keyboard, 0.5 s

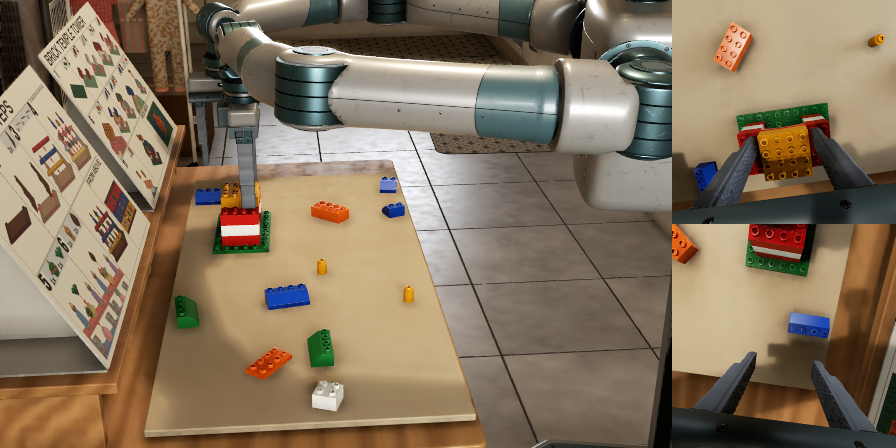R -220 630 1732, 0 100 0, -100 0 -6, 75. L -161 619 1527, 0 100 0, 5 0 -100, 75. Base. Camera 711, -1 41 91, 100 2 0

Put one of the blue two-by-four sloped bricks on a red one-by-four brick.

L> r16
